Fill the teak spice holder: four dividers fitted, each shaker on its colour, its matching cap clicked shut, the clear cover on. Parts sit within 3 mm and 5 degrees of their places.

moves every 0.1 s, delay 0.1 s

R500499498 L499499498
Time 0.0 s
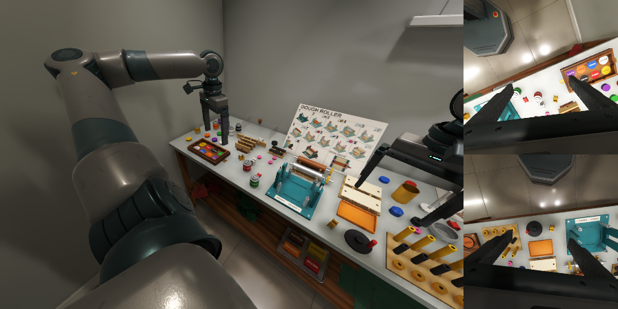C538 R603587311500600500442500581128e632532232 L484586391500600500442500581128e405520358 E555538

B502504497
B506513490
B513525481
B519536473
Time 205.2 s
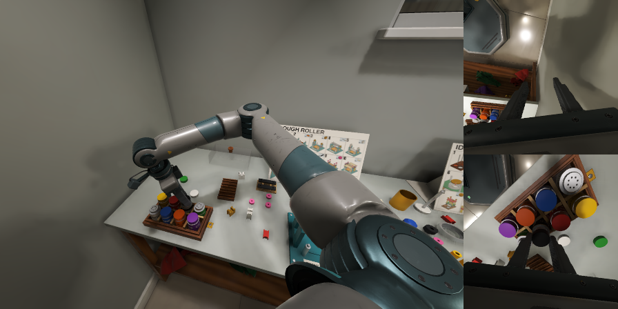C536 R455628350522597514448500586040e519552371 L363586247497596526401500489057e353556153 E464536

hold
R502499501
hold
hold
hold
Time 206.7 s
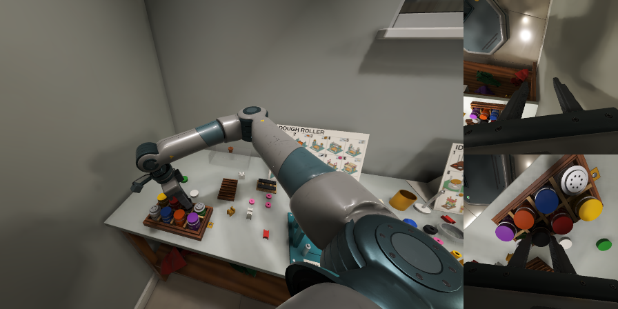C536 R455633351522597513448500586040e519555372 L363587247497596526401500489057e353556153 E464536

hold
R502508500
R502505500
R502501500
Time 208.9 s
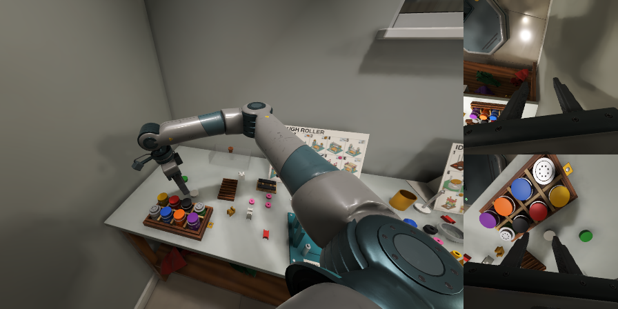C536 R450625366517598509449501586054e522551372 L363587247497596526401500489057e353556153 E464536

R478504562497500508500
R478506562497500508500
R479510560497500508500
R481515557497500508500
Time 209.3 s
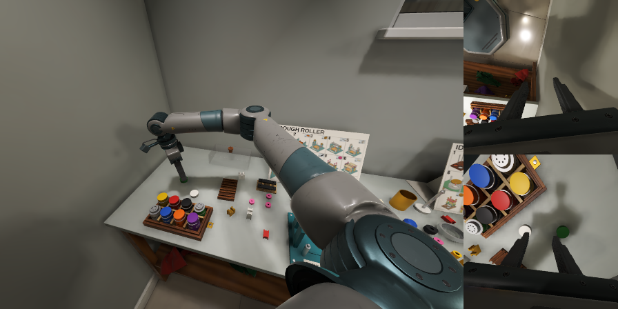C536 R442626386509599504449502586054e521554372 L363587247497596526401500489057e353556153 E464536

R485523544498500507500
R489530529498500507500
R495531515
R498529506
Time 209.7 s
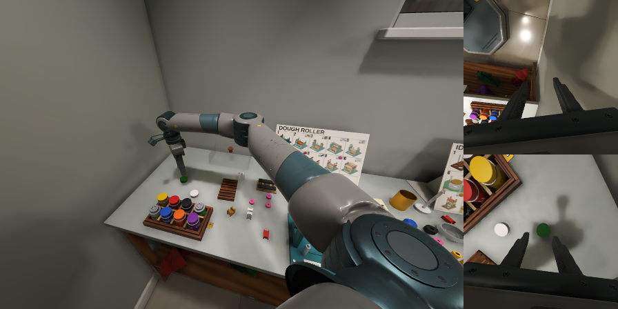C536 R437634399502600499449501586054e516559370 L363587247497596526401500489057e353556153 E464536

R500519502
R501511500
hold
hold
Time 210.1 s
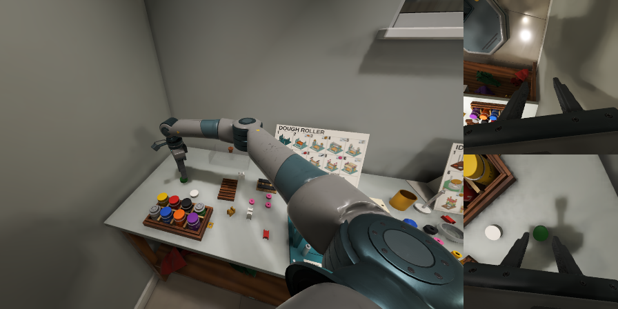C536 R437640400500600500449500586054e516563370 L363587247497596526401500489057e353556153 E464536

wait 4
R501499499
hold
hold
R501507498
R501514498500499501500
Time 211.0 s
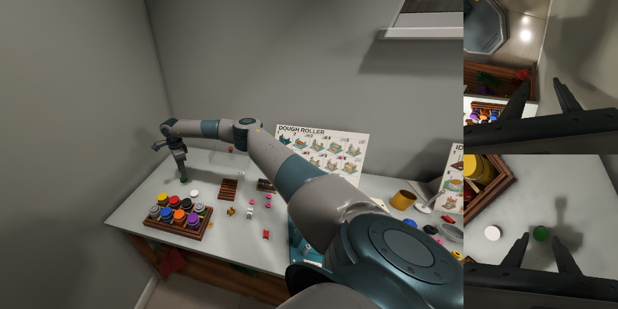C536 R437641400500600500449500586054e516564370 L363587247497596526401500489057e353556153 E464536

R501521498
R501522499
R501520500
R501515500
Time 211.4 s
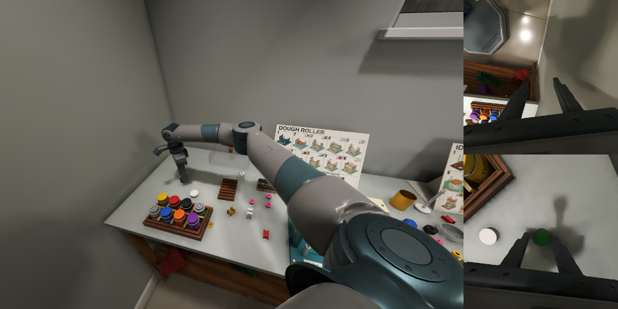C536 R436647400500600500448500586054e516567369 L363587247497596526401500489057e353556153 E464536

R501509500
R501504500
hold
hold
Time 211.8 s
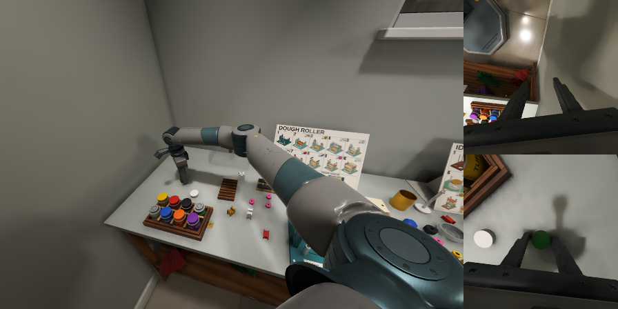C536 R436651400500600500448500586054e515569369 L363587247497596526401500489057e353556153 E464536

hold
R502499499500500500460
R502499499500500500460
R502499500500500500460
R501499500500500500490
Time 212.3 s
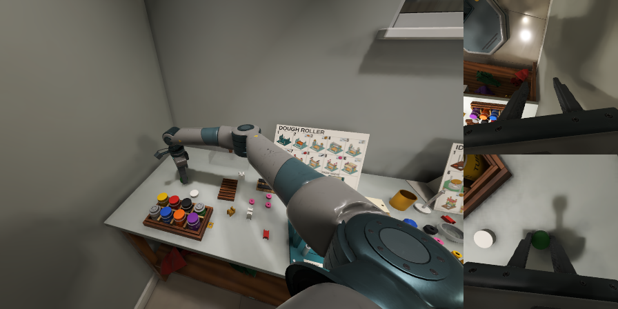C536 R437651400500600500448500586040e515569369 L363587247497596526401500489057e353556153 E464536

R501497500500500500490
R501486499500500500490
R501473499
R502458498
R504450495
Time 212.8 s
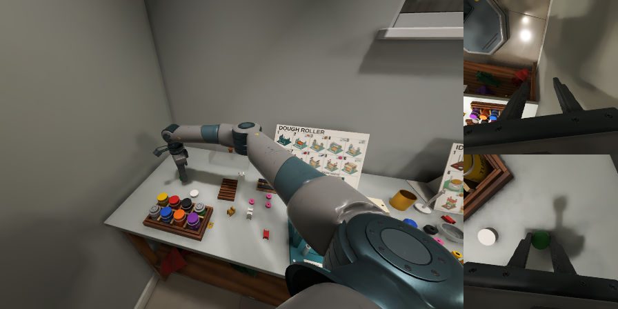C536 R436646400500600500448500586040e516567369 L363587247497596526401500489057e353556153 E464536

R511449483
R519455470
R528468457e537481509 Le498501503
R533481448e540486509
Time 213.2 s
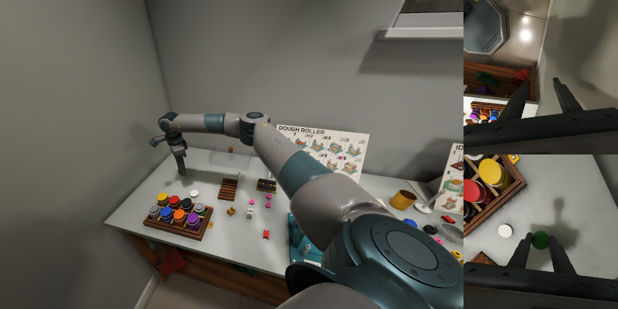C536 R440630394500600501448499586040e521559372 L363587247497596526401500489057e353556153 E464536

R535492443
R536497442
R536499441
R536500441
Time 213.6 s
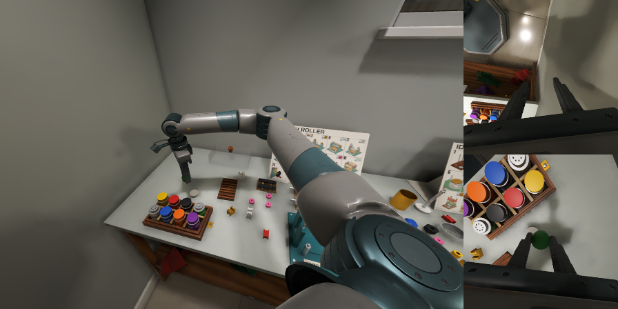C536 R450626376499600501448499586040e535555374 L363586247497596526401500489057e353556153 E464536

R535500442
R534500445
R531501450
R527502457
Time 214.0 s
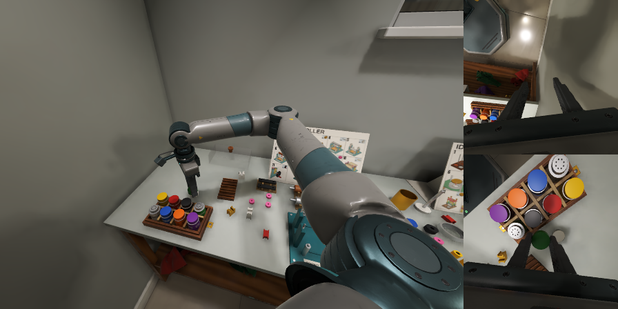C536 R461626358499600501448499586040e544555375 L363586247497596526401500489057e353556153 E464536

R521504466
R516506476499501500500
R510505485
hold
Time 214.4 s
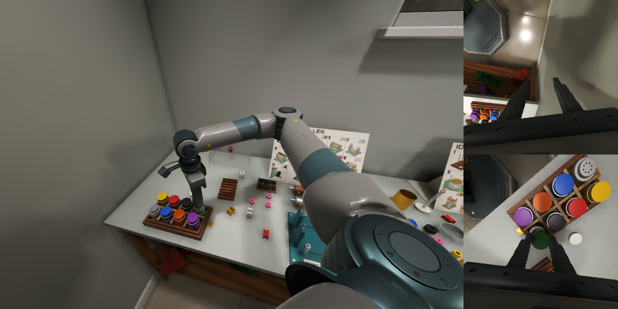C536 R468628348500600500449500586040e548556375 L363586247497596526401500489057e353556153 E464536

hold
hold
hold
R500501499
R500503499500499500500
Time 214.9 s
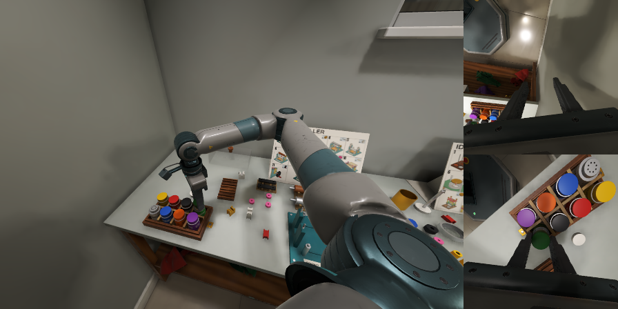C536 R468628347500600500449500586040e549557375 L363586247497596526401500489057e353556153 E464536

R500506499
R500509499e498504500
R501511499e499504500
R501512499
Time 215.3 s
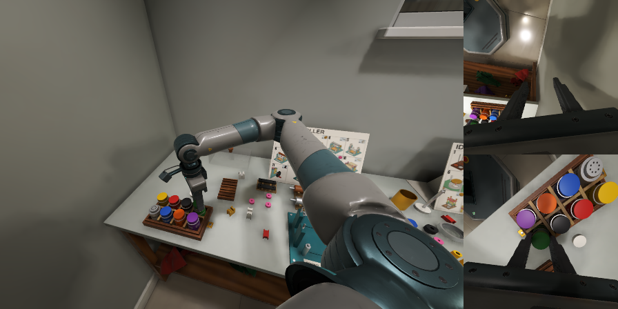C536 R468631346500600500448500586040e548558375 L363586247497596526401500489057e353556153 E464536

R502513500
R501512500
R501509500
R501510500
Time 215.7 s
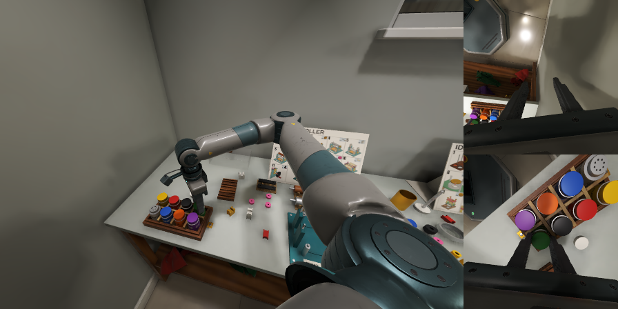C536 R468634346500600500448500586040e548560375 L363587247497596526401500489057e353556153 E464536

hold
R501508500
R502505500
R502501500
R502500500
